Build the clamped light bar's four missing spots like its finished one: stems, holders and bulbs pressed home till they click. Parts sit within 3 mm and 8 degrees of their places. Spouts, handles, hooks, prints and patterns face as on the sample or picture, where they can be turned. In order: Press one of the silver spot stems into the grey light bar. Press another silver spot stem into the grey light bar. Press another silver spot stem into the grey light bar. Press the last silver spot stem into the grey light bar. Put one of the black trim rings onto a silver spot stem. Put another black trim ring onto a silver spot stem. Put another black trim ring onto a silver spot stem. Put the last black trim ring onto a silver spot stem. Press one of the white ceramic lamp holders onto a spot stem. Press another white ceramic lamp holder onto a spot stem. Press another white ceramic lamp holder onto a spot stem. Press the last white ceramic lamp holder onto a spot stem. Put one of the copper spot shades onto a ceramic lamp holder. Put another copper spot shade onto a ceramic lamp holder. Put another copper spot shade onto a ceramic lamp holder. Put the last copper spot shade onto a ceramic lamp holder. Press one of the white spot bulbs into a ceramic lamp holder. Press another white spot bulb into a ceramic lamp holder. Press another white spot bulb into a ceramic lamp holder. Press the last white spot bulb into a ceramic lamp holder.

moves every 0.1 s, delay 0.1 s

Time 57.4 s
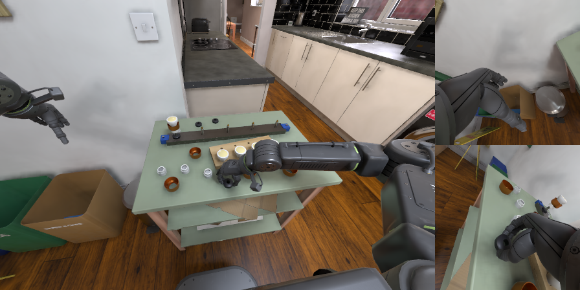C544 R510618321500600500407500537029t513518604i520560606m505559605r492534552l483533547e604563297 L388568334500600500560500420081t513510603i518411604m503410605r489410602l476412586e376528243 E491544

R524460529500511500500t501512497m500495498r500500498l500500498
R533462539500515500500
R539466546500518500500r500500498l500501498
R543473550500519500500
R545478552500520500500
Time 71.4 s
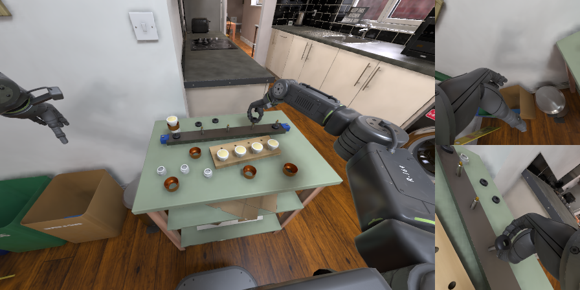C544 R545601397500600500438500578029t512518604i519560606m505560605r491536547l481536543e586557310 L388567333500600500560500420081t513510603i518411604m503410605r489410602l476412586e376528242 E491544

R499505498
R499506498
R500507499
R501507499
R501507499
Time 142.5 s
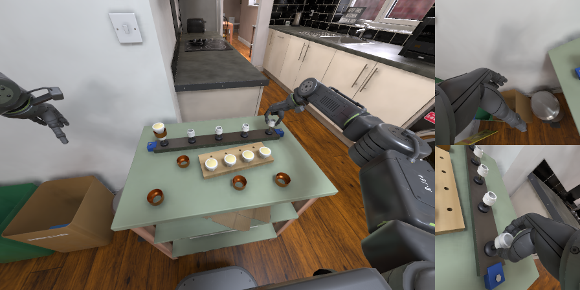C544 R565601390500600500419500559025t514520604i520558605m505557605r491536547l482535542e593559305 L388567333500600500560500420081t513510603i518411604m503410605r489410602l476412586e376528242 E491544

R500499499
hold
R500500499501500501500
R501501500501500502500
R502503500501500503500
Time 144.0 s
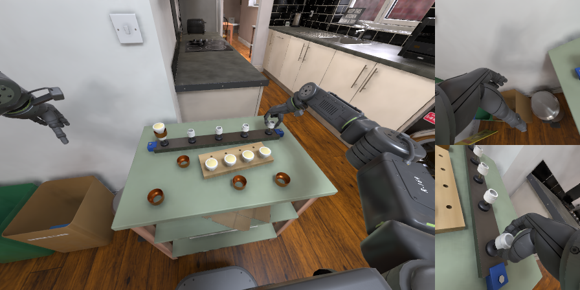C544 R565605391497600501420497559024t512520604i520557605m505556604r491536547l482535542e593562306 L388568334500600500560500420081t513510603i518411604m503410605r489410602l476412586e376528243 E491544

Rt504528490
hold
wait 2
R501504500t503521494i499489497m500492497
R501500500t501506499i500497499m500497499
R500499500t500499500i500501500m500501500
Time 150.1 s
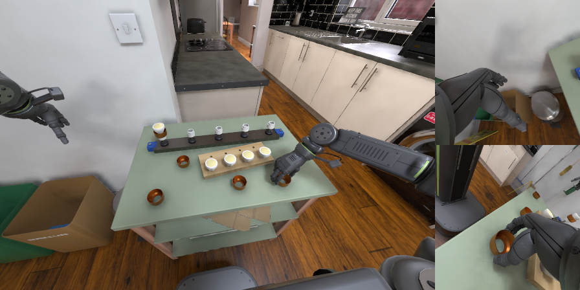C544 R560618324500600500405500468047t513507605i520567606m505567605r491534555l482532550e620562273 L388568334500600500560500420081t513510603i518411604m503410605r489410602l476412586e376528243 E491544

Rt501513499i499495500m500496499r500500498l501500498
R500496500t501513499i499492500m500493499r500500498l501500498
R500490500t501512499r500500498e500496501
R500480503500502500500r500500498l500500498e500492502
R501469508500504500500r500500498l500500498
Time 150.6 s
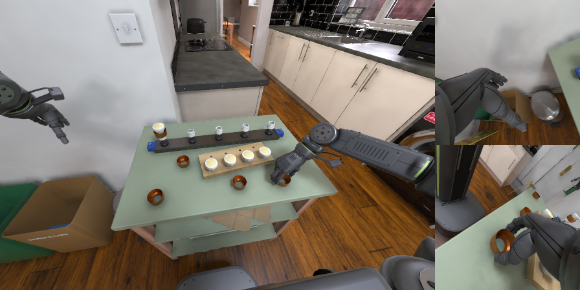C544 R560617324500600500405500468045t513510605i520568606m505567605r492534552l483532547e620561273 L388568334500600500560500420081t513510603i518411604m503410605r489410602l476412586e375528243 E491544

R501460519500509501500
R502456532500515501500r500500498l500501498
R502458544500521500500
R503464552500524500500
R503471555500525500500r500501498l500501499
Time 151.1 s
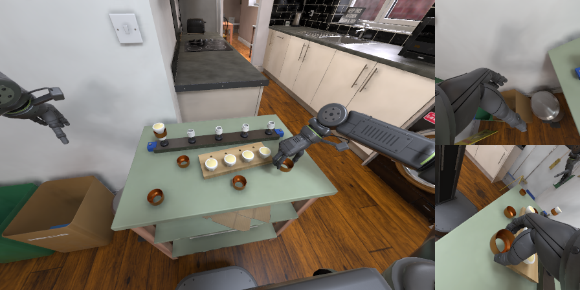C544 R561602333500600500402500482045t513510605i520567606m505567605r492534549l482533544e619558276 L388568334500600500560500420081t513510603i518411604m503410605r489410602l476412586e375528243 E491544

R503478555500526500500
R503483555501526500500
R503487555501526500500
R503490556501526500500
R503493556501526500500e477497529
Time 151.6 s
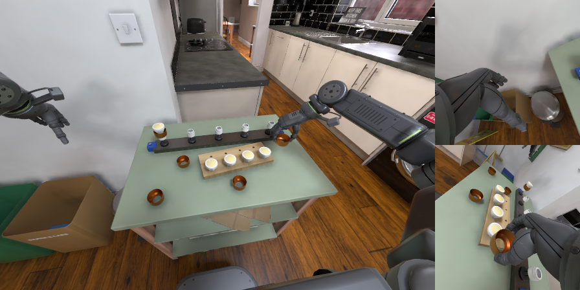C544 R562593355499600499401500517045t513510605i520567606m505567605r492535548l482534543e613558286 L388568334500600500560500420081t513510603i518411604m503410605r489410602l476412586e375528243 E491544

R503496556501526499500e475494529
R503499556501526499500
R503501553501525499500
R503504547501522500500
R502507538501518500500
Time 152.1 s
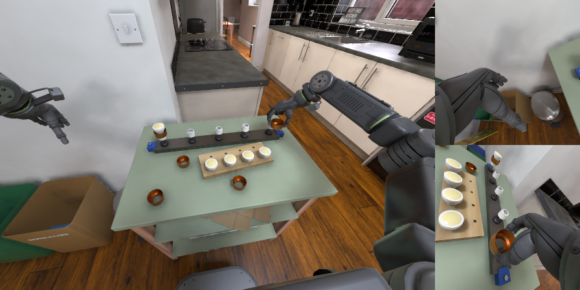C544 R564592378499600499414500551045t513510605i520567606m505567605r492535548l482534543e603557298 L388568333500600500560500420081t513510603i518411604m503410605r489410602l476412586e375528242 E491544

R502510528501514499500
R501509518501509499500
R502507510
hold
R501501500
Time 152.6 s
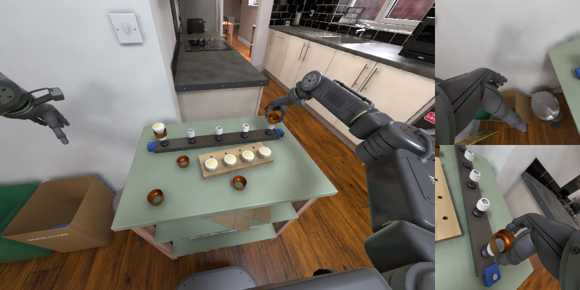C544 R564595390499600499425500566045t513510605i520567606m505567605r492535548l482534543e595557304 L388568333500600500560500420081t513510603i518411604m503410605r489410602l476412586e376528242 E491544

hold
hold
hold
R499501499
R499503499
R499505499
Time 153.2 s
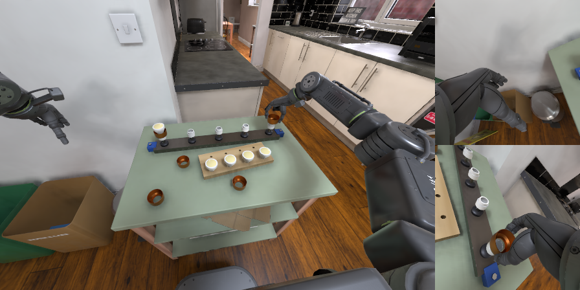C544 R565595390500600500425500566045t513510605i520567606m505567605r492535548l482534543e595557304 L388568333500600500560500420081t513510603i518411604m503410605r489410602l476412586e375528242 E491544

R500505499
R500506499
R500506499
R500506499
R500505499
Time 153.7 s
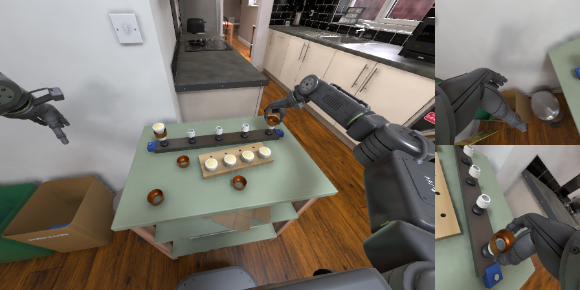C544 R564598390500600500425500566045t513510605i520567606m505567605r492535548l482534543e595559304 L388568333500600500560500420081t513510603i518411604m503410605r489410602l476412586e375528242 E491544

R500503499
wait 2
Rt500507500i500496500m500497500
R500499499t501500500i500499500m500499500
Rt500499500i500501500m500501500
Rt500499500i500502500m500502500
Rt500499500i500503500m500503500
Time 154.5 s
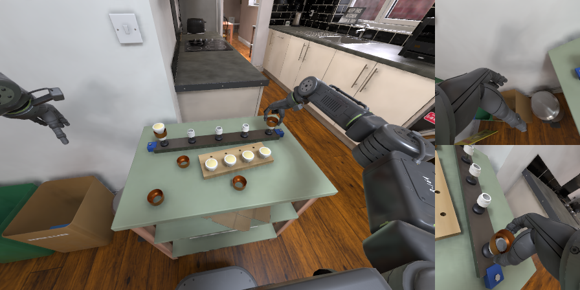C544 R564599390500600500425500566048t513507605i520568606m505568605r492535548l482534543e595559304 L388568333500600500560500420081t513510603i518411604m503410605r489410602l476412586e375528242 E491544

Rt500498500i500503500m500503500
Rt500494500i500507500m500507500r500499502l500499502
Rt500495500r500499505l500499504
hold
R500495499
R500487498r500500502l500500501
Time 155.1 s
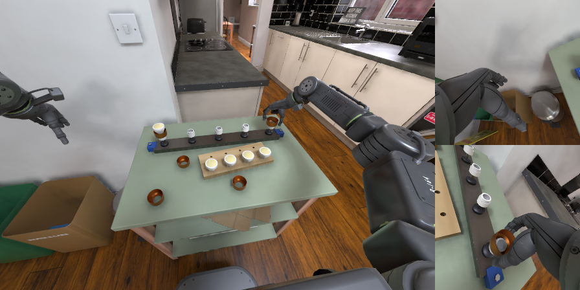C544 R564599390500600500425500566061t513502605i520576606m505576605r492534552l482533547e595559304 L388568333500600500560500420081t513510603i518411604m503410605r489410602l476412586e375528242 E491544

R493481493l500500501
R480481484500499500500r500500502l500500501
R465484474500498500500r500500502l501500501e513493490
R453488465500497500500l501500501e514495489
R446492460500497500500l500500501e512493491
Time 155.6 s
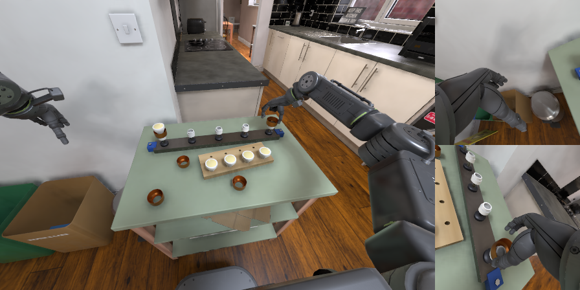C544 R559593387500600500424500565062t513502605i520576606m505576605r492534554l482533548e597557302 L388568333500600500560500420081t513510603i518411604m503410605r489410602l476412586e375528242 E491544

R442496457500496501500l500500501
R442497457500496501500l500500501
R441499456500496501500
R441499456499496501500
R441500456499496500500
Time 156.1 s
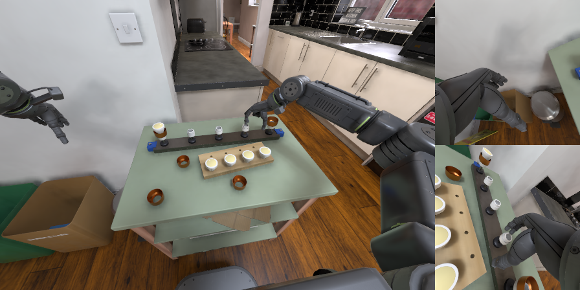C544 R537591371500600501421500562062t513502605i520576606m505576605r492534555l482533550e601555299 L388567333500600500560500420081t513510603i518411604m503410605r489410602l476412586e376528242 E491544

R441501457499496500500
R441502457500496500500e482497514
R442502457500496501500e479497515
R442502457500496501500e475496517
R442504457500496501500
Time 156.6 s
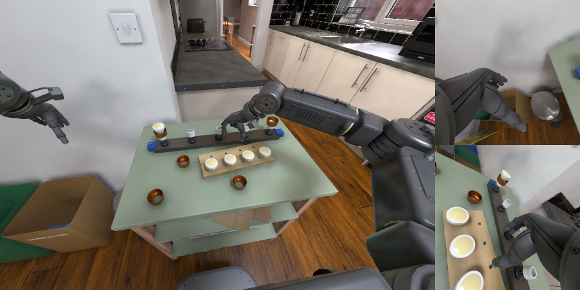C544 R513592354501600501418500558062t513502605i520576606m505576605r492534555l482533550e596554304 L388568333500600500560500420081t513510603i518411604m503410605r489410602l476412586e376528242 E491544

R442505457500496501500
R442506457500496500500
R443506457500496500500
R443507457500496500500
R443509457500496501500e451504517
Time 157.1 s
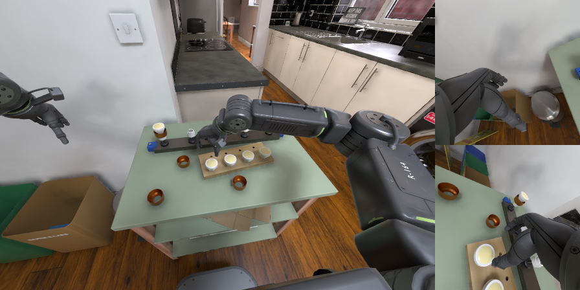C544 R489594337501600501415500553062t513502605i520576606m505576605r492534555l482533550e582554312 L388568333500600500560500420081t513510603i518411604m503410605r489410602l476412586e376528243 E491544

R443511458500496501500e447503515
R444512458500496501500
R444515458500496500500
R445518458500496501500
R450522462
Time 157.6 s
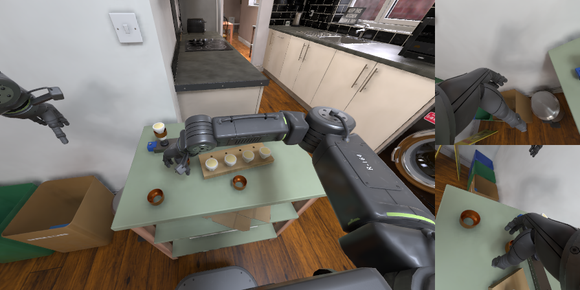C544 R465598321501600501412500548062t513502605i520576606m505576605r492534555l482533550e561556318 L388567333500600500560500420081t513510603i518411604m503410605r489410602l476412586e376528243 E491544

R457524467500497501500
R468525476
R480524484
R490519491
R497511496
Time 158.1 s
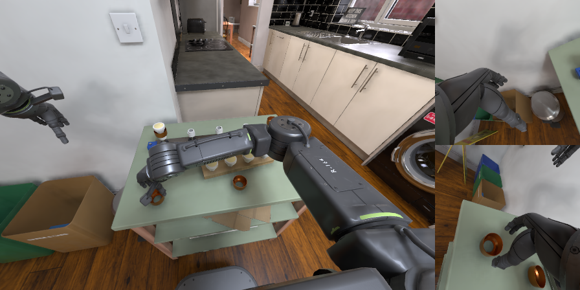C544 R448608309501600500411500545062t513502605i520576606m505576605r492534555l482533550e543562318 L388567334500600500560500420081t513510603i518411604m503410605r489410602l476412586e376528243 E491544

hold
hold
hold
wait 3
R502499500
hold
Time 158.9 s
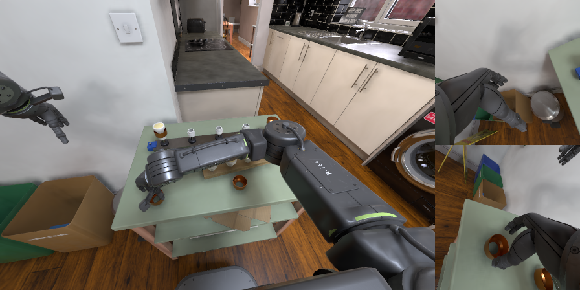C544 R447611308500600501411500545062t513502605i520576606m505576605r492534555l482533550e542565317 L388567334500600500560500420081t513510603i518411604m503410605r489410602l476412586e376528243 E491544

hold
hold
R502508498500499500500t500501500m500499500e501500500
R502515497t500502500i500501500e500506499
R502519497t500507501i499499500m500496500r500500499l500500499e499510498
R502517498t500502500i500498500m500499500r500500501l501500500e499510498
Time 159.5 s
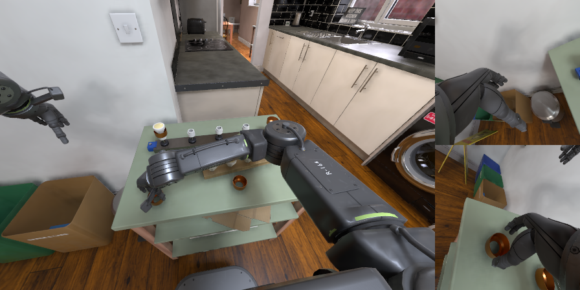C544 R448613308500600500410500545061t513502605i520577606m505575605r492534555l482533550e542565317 L388568334500600500560500420081t513510603i518411604m503410605r489410602l476412586e376528243 E491544

Rt500502500i500500499m500498500r499500500
R501505499t500498499m500501500r500500501l500500501
Rt500499500i500501500m500500499
Ri500499500m500501500
Rt500499500i500498500
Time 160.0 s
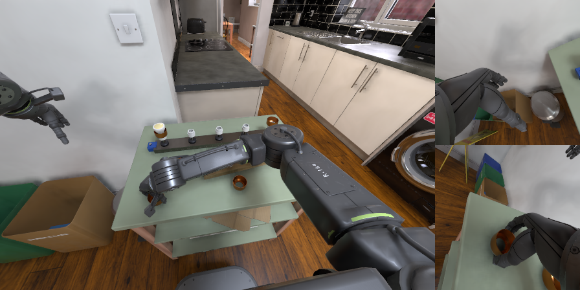C544 R448618308500600500410500544058t513505605i520576605m505574605r492534556l482533550e542568317 L388568333500600500560500420081t513510603i518411604m503410605r489410602l476412586e376528243 E491544

hold
Rt500503500i500496500m500495500
Ri500495500
Rt500504500i500495500m500495500
Ri500495500m500495500
Rt500503500i500495500m500495500
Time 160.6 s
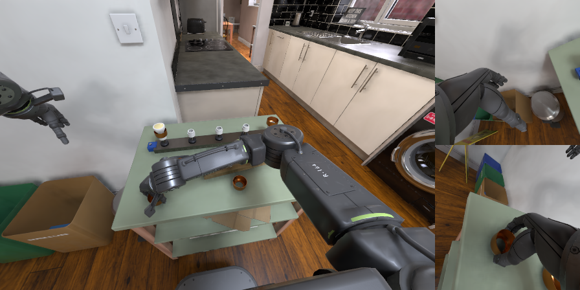C544 R448618308500600500410500544049t513507605i520570605m505569605r492534556l482533550e542568317 L388568334500600500560500420081t513510603i518411604m503410605r489410602l476412586e376528243 E491544

Rt500499500i500495500m500499500
Rt500501500i500499500m500499500
Rt500507500i500499500m500497499r500500498l500500499
Rt500513499i499497500m500495499l501500498
Rt500513499i499495500m500494499r500500497
R501496499t501513499i499493500m500493499l501500498
R501491500i500493499r500500498l500500498
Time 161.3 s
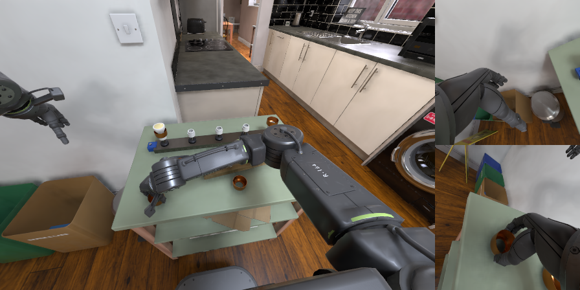C544 R448618308500600500410500544046t513509605i520567606m505567605r492534554l482533549e542568317 L388568334500600500560500420081t513510603i518411604m503410605r489410602l476412586e376528243 E491544

R502482502r500500498l500500498
R503472506r500500498l500500498
R506464515
R510459527r500500498l500501498
R514459540
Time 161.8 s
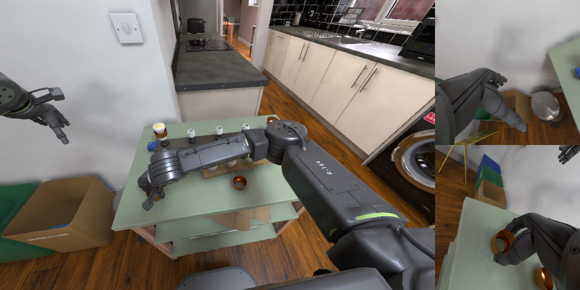C544 R448611309500600500410500544045t513509605i520566605m505566605r492534551l482533546e543564318 L388568333500600500560500420081t513510603i518411604m503410605r489410602l476412586e376528243 E491544

R517463549r500500498l500501498
R519469554
R520475557e519486501
R521480559r500501499l500501499
R522484560
